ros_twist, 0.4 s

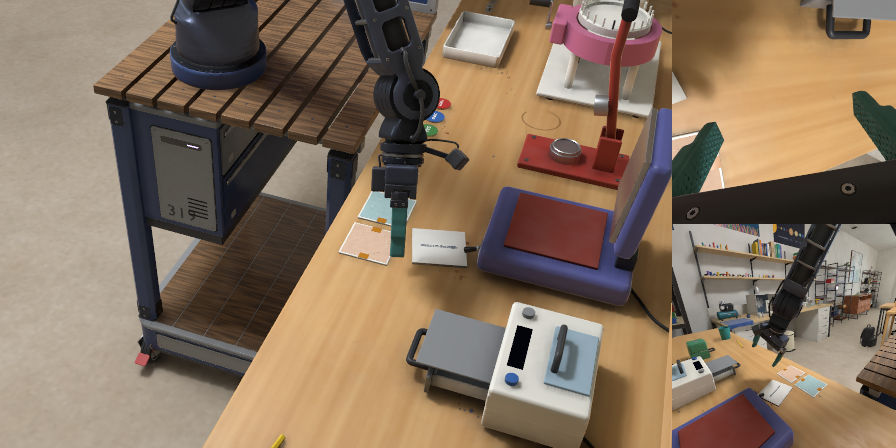R 605 448 92, 48 16 -86, 84 18 51, 110. Camera 1588 664 944, -74 -24 -63, -34 94 4

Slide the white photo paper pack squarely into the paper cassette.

twist: {linear: {x: -0.133, y: -0.001, z: -0.042}, angular: {x: -0.23, y: 0.67, z: 0.07}}
gripper: {position: 0.110}
